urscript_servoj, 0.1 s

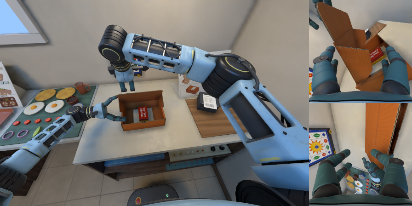R joints 99 5 -82 79 72 -93 -108, 544 52 278, 44 0 -90, -90 0 -44, 45, tips 19 -30 131, 19 31 131, -19 30 131, -19 -30 131. L joints 37 45 -50 76 151 -64 -59, 517 115 141, 9 -100 -3, -67 -4 -74, 112, tips 19 66 131, 19 -66 131, -19 -66 131, -19 63 132. Torso joints 736. Base. Head -8 48. Camera 132 -10 585, 66 -9 -74, -14 -99 0
servoj([1.7251, 0.0808, -1.4328, 1.3705, 1.2568, -1.6168, -1.8833]) # right
rq_move(153) # right
set_thumb([0.019, -0.030, 0.131]) # right
set_index([0.019, 0.031, 0.131]) # right
set_middle([-0.019, 0.030, 0.131]) # right
set_ring([-0.019, -0.030, 0.131]) # right
servoj([0.6448, 0.7927, -0.8710, 1.3240, 2.6286, -1.1208, -1.0303]) # left
rq_move(0) # left
set_thumb([0.019, 0.066, 0.131]) # left
set_index([0.019, -0.066, 0.131]) # left
set_middle([-0.019, -0.066, 0.131]) # left
set_ring([-0.019, 0.063, 0.132]) # left
set_torso([0.736])
set_base([0.000, 0.000, 0.0000])
set_head([-0.1387, 0.8363])

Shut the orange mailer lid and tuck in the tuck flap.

servoj([1.7245, 0.0808, -1.4333, 1.3725, 1.2565, -1.6172, -1.8813]) # right
rq_move(154) # right
set_middle([-0.019, 0.031, 0.131]) # right
servoj([0.6429, 0.7910, -0.8711, 1.3201, 2.6274, -1.1236, -1.0365]) # left
set_ring([-0.019, 0.074, 0.127]) # left
set_base([0.000, 0.000, -0.0004])
